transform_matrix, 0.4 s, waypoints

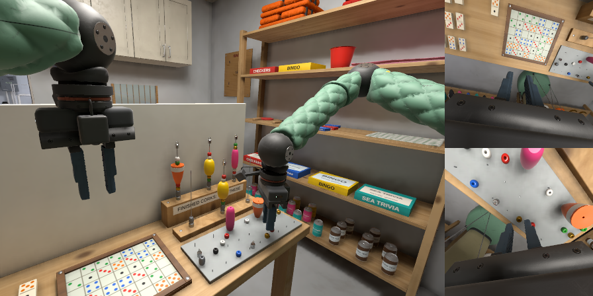R 546 20 60, 0 0 -100, 85 -53 0, 23. L 568 410 257, 0 0 -100, 5 -100 0, 24. Camera 215 438 401, 77 -58 -25, -60 -80 3
right matrix: 0.533 0.846 0.002 0.546 0.846 -0.533 0.003 0.020 0.004 0.000 -1.000 0.060; gripper: 0.023
left matrix: 0.999 0.047 -0.001 0.568 0.047 -0.999 -0.003 0.410 -0.001 0.003 -1.000 0.257; gripper: 0.024

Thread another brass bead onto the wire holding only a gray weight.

right matrix: 0.535 0.845 0.003 0.546 0.845 -0.535 0.002 0.018 0.003 0.001 -1.000 0.024
left matrix: 0.999 0.046 -0.001 0.568 0.046 -0.999 -0.003 0.410 -0.001 0.003 -1.000 0.257
